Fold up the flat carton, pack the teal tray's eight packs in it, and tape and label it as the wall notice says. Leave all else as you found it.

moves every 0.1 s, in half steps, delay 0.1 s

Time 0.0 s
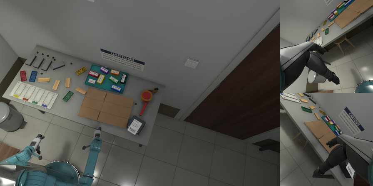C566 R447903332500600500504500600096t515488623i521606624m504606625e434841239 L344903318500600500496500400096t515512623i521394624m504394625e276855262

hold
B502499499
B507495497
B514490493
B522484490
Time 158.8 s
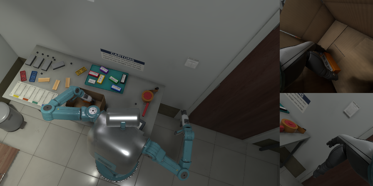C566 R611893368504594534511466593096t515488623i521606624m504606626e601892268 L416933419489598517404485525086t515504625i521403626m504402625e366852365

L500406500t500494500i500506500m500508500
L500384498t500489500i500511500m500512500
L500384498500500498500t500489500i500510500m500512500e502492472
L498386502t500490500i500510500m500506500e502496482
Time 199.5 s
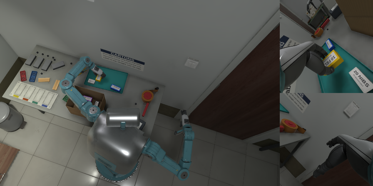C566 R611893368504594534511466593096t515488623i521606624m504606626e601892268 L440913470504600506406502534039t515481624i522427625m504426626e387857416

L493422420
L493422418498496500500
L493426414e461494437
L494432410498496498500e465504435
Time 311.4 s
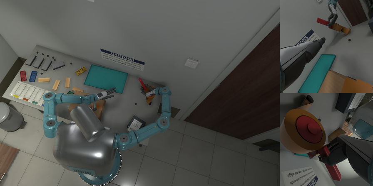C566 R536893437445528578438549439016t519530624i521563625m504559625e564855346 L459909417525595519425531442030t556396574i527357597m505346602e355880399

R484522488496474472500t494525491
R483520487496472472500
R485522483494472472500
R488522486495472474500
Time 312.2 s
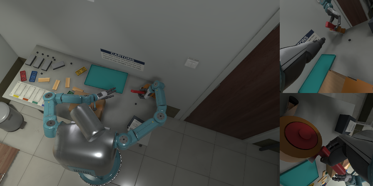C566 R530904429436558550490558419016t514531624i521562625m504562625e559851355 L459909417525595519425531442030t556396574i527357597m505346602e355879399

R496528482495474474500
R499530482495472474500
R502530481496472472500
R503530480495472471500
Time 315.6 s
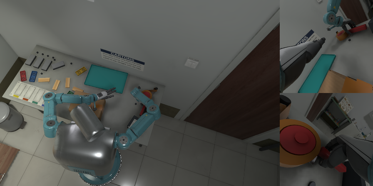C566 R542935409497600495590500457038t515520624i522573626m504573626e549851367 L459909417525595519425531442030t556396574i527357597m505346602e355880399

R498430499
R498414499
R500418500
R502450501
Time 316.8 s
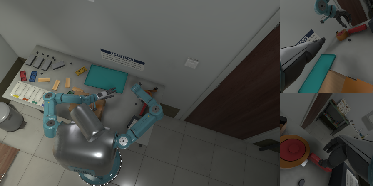C566 R542916409497600495590500457038t515520624i522573626m504573626e552842364 L459909417525595519425531442030t556396574i527357597m505346602e355880399

hold
hold
R500456500e502472494
R500420500e503450490
R500436500e502460491
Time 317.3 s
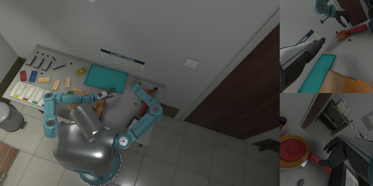C566 R542913409497600495590500457038t515520624i522573626m504573626e552840363 L459909417525595519425531442030t556396574i527357597m505346602e355880399

R498478499
hold
hold
B499501500
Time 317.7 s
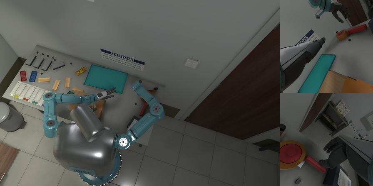C566 R542905409497600495590500457038t515520624i522573626m504573626e553835362 L459909417525595519425531442030t556396574i527357597m505346602e355880399

B494504500
B484509499
R500498497 B472515499
B462521499
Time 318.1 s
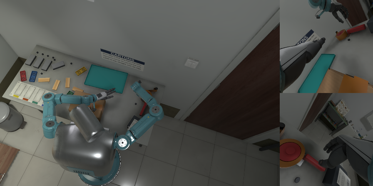C566 R540905407497600494590500457038t515520624i522573626m504573626e550835359 L457909415524595518424531442030t556396574i527357597m505346602e353880396

B454526499
B449529498
B447530498
B447529498
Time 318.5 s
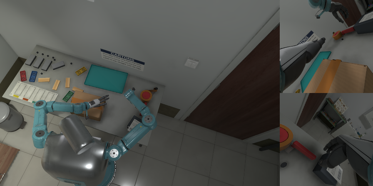C566 R524905386497600495590500456038t515520624i522573626m504573626e532835336 L441909395525595518424531443030t556396574i527357597m505346602e335880374

B450527498
B456524499
B465520499
B475514499
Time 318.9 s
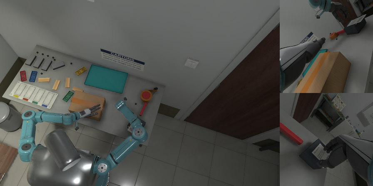C566 R511905368497600495590500456038t515520624i522573626m504573626e521835321 L427908377525595519424531443030t556396574i527357597m505346602e324880360

B485508499
hold
hold
hold
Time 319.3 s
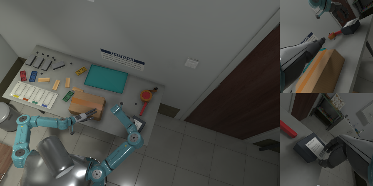C566 R505905361497600495590500456038t515520624i522573626m504573626e515835314 L422908370525595519424531443030t556396574i527357597m505346602e318880354

hold
hold
hold
hold
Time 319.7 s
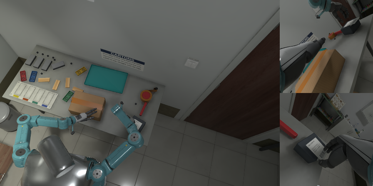C566 R506905362497600495590500456038t515520624i522573626m504573626e516835315 L422908371525595518424531443030t556396574i527357597m505346602e319880354

R474518528502500517500t500505500i500494500m500495500
R445534554506500532500
R432536557508504539500t500505500m500495500
R432528544510508537500t500501500m500499500
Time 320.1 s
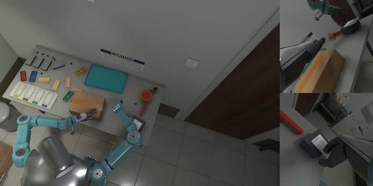C566 R500908367486599497589511456031t515523624i522569626m504570626e513838318 L422908371525595518424531443030t556396574i527357597m505346602e319880354

R434522531510510537500t501506499i499495499m500498499
R434518521510512537500t500501500i500499500m500498500
R437512510511516536500t500503499i500498499
R440508500510518533500t500507499i500496499m500497500
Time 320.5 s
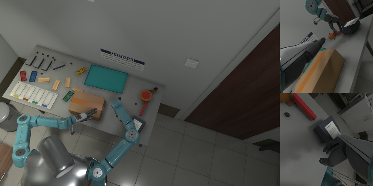C566 R484913375460591505579537451023t515528624i521565625m504567625e511843321 L422909371525595518424531443030t556396574i527357597m505346602e319880354

R440506493510518533500t500500501i500501500m499500500
R440504490510520533500t500498501m500501500
R442502487512520534500
R446500482512520534500
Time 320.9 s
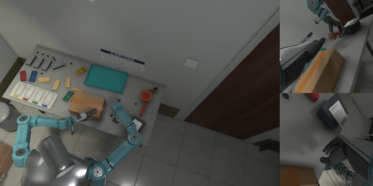C566 R471914375441578518560558445021t515529624i521565625m504566625e515847317 L422909371525595518424531443030t556396574i527357597m505346602e319880354

R450498477513520532500i500501500e529512462
R451498476512522531500
R452498474512522531500
R452498474513520532500
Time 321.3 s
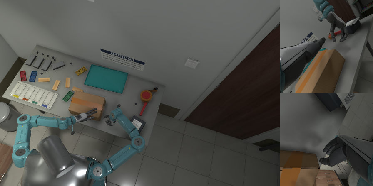C566 R457913370427558537532576444024t515527625i521566625m504567625e522851307 L422908371525595518424531443030t556396574i527357597m505346602e319880354

R455496474513520532500
R456496472513520532500
R460494470513520532500
R460494470513520532500
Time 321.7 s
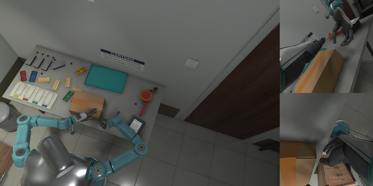C566 R449912366423539551508585448024t515527624i521566625m504567625e526854300 L422909371525595518424531443030t556396574i527357597m505346602e319880354

R462492471512518531500
R462492471512518531500
R466492472513518532500
R469492472513518532500
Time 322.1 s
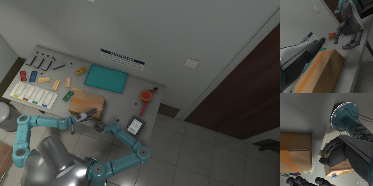C566 R440909360425516565481588457024t515527624i521566625m504567625e529858291 L422909371525595518424531443030t556396574i527357597m505346602e319880354

R470490473513518532500
R472490474512518534500
R475488476510514533500
R478490479508512529500
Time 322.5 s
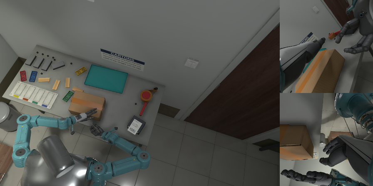C566 R435906355434492575455584469024t515527624i521566625m504567625e529863285 L422909371525595518424531443030t556396574i527357597m505346602e319880354

R482490481508512526500
R482490481508512529500
R484488481509514532500
R489488482508514536500
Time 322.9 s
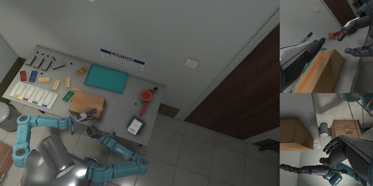C566 R431903351445474579436574479024t515527624i521566625m504567625e527876276 L422909371525595518424531443030t556396574i527357597m505346602e319880354

R494488485507514538500
R497486488507514538500e476542465
R497486490506512532500e477536470
R499492494504506518500e486518485
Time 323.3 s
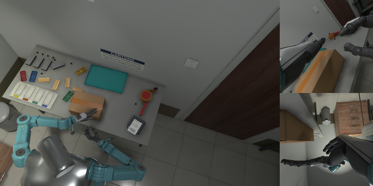C566 R430899348462457582417554490024t515527624i521566625m504567625e522887267 L422909371525595518424531443030t556396574i527357597m505346602e319880354

Re497506498
hold
hold
R502492497501504516500
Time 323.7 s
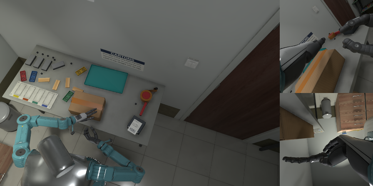C566 R430898347468453582412548493024t515527624i521566625m504567625e521889265 L422909371525595518424531443030t556396574i527357597m505346602e319880354

R505486496502508531500
R511484498501510538500
R514484501500510540500
R519484504500508540500
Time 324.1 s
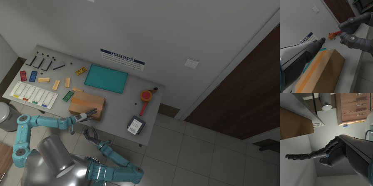C566 R432895347481448583405531498024t515527624i521566625m504567625e519892264 L422909371525595518424531443030t556396574i527357597m505346602e319880354

R524482508498508539500
R532484511497508538500
R535486514494508538500
R540488517492508537500
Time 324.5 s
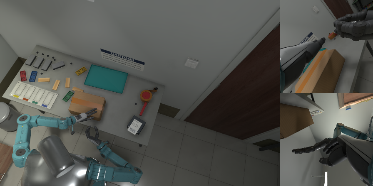C566 R439891349504447585400499504024t515527624i521566625m504567625e516895263 L422909371525595518424531443030t556396574i527357597m505346602e319880354

R544490518492510537500
R547492520491510538500
R550494520490510537500
R553496522488510536500
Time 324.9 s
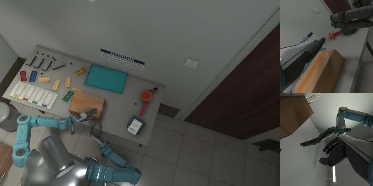C566 R449889353523457587405472511024t515527624i521566625m504567625e515896262 L422909371525595518424531443030t556396574i527357597m505346602e319880354

R556498522488512536500
R558500523488512536500
R559504522488514536500
R560510520486516535500
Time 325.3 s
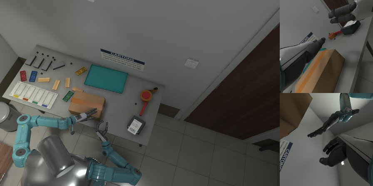C566 R460890357538471588415452521024t515527624i521566625m504567625e515896261 L422909371525595518424531443030t556396574i527357597m505346602e319880354

R560514517488516533500
R561514516488518533500
R559518514488520533500
R556522509490522533500
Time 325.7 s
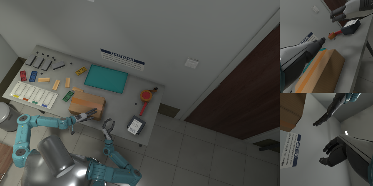C566 R474893361553490584432435535024t515527624i521566625m504567625e515896260 L422909371525595518424531443030t556396574i527357597m505346602e319880354

R553526502492524531500
R551528498493524530500
R552528497493526530500
R547530490494526528500
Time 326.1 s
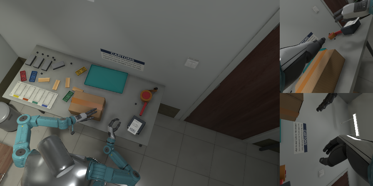C566 R486899362566509575456425549024t515527624i521566625m504567625e512899258 L422909371525595518424531443030t556396574i527357597m505346602e319880354

R542532484497528528500
R540534477498530526500
R536536475498530526500
R531534468499532524500
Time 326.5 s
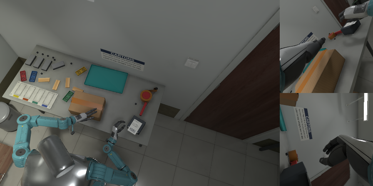C566 R496906358576526559483420558024t515527624i521566625m504567625e507903256 L422909371525595518424531443030t556396574i527357597m505346602e319880354

R528534463500532523500
R524534458502532521500
R520532453502534521500
R517532450503536520500
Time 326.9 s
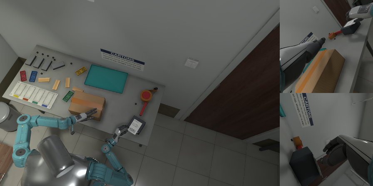C566 R503915350582540541510419558024t515527624i521566625m504567625e500908253 L422909371525595518424531443030t556396574i527357597m505346602e319880354

R516530452503532520500
R510520470502520511500
R504506488
R500500500500502500500
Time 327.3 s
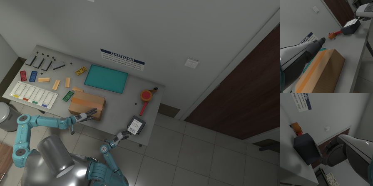C566 R506921340583550524532421552024t515527624i521566625m504567625e492912250 L422909371525595518424531443030t556396574i527357597m505346602e319880354

hold
R500500503
R512498514
R521498528e513496522
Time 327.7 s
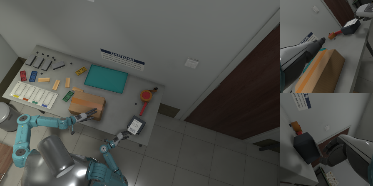C566 R506921340583550524533421552024t515527624i521566625m504567625e492912251 L422909371525595518424531443030t556396574i527357597m505346602e319880354

R523500530
R516500525
R513500522
R514498521
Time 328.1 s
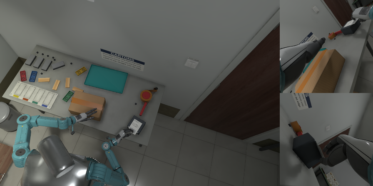C566 R510921345583550524533421552024t515527624i521566625m504567625e494912255 L422909371525595518424531443030t556396574i527357597m505346602e319880354

R509500512
R502500504
hold
Rt500506500i500496500m500495500
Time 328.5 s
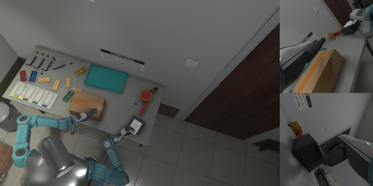C566 R512921348583550524533421552024t515527624i521566625m504567625e494912257 L422909371525595518424531443030t556396574i527357597m505346602e319880354

hold
Ri500496500m500495500
Rt500505500i500496500m500495500
Rt500505500i500496500m500495500
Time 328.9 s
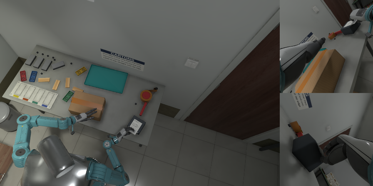C566 R512921348583550524533421552014t515533625i521562625m504562625e494912257 L422909371525595518424531443030t556396574i527357597m505346602e319880354

Ri500495500m500495500
Rt500505500i500495500m500494500
Rt500505500i500495500m500494500
Rt500505500i499500500m500494500
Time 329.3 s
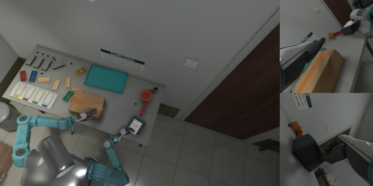C566 R512921348583550524533421552003t515538625i521558626m504555626e494912257 L422909371525595518424531443030t556396574i527357597m505346602e319880354

Rt500503499i500497499m500500499
Rt500506497i499494497m500500498
Rt501510496i500491497m500498498
Rm500498499
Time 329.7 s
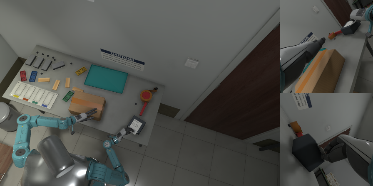C566 R512921348583550524533421552000t516542624i521557625m504553624e494912257 L422909371525595518424531443030t556396574i527357597m505346602e319880354

Ri500491497m500497499
R498496499
R497484498
R496466495
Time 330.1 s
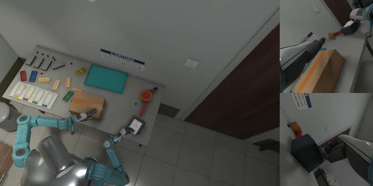C566 R512920348583550524533421552000t516543624i522556625m504552624e494912257 L422909371525595518424531443030t556396574i527357597m505346602e319880354

R496448495
R498436499t499503499i499497499m500498499
R502424504e516494519
R502418504e518494526
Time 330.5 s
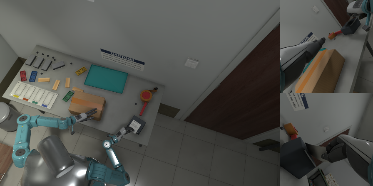C566 R512906348583551524533421552000t516542624i521554625m504552625e496911258 L422909371525595518424531443030t556396574i527357597m505346602e319880354

R503416502e514496531
R502436501e506498525
R500468500e503498512
R500492500
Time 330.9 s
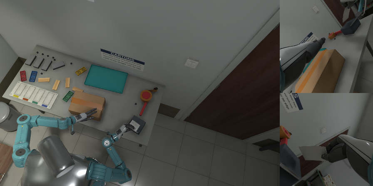C566 R512893348583551524533421552000t516542624i521554625m504552625e498911263 L422908371525595518424531443030t556396574i527357597m505346602e319880354

hold
hold
hold
hold
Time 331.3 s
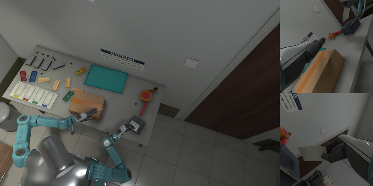C566 R512893348583550524533421552000t516542624i521554625m504552625e498911263 L422909371525595518424531443030t556396574i527357597m505346602e319880354

R502500501
hold
R502500501
hold
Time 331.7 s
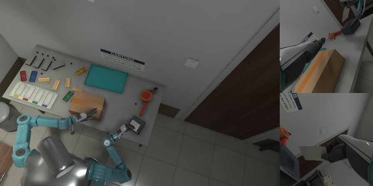C566 R512893349583550524533421552000t516542624i521554625m504552625e498910263 L422909371525595518424531443030t556396574i527357597m505346602e319880354

hold
E508502
Rt499504498m501497498 E531508
E564517
E596525
